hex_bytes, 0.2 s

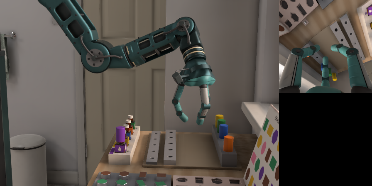R 153 288 1122, -1 100 0, -34 0 94, 37, tips 0 -27 152, 23 13 152, -23 14 153. Base. Camera 422, 0 19 98, 100 0 0

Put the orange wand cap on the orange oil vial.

61A6E181F7EE7FE704C02800800800800800800800800800800800800
